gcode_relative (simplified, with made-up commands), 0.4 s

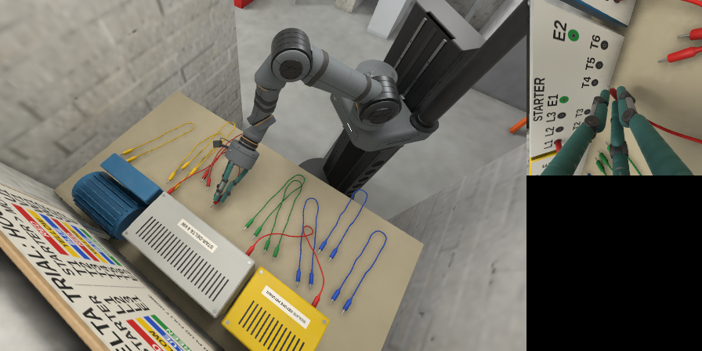R 639 199 69, 63 52 -57, 33 -85 -41, 16. Base. Camera 586 518 831, -13 -43 -90, -97 25 3

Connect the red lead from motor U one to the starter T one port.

G91 G1 X-15.7 Y9.5 Z71.4 A1.3 B-1.2 C0.6 S0.0
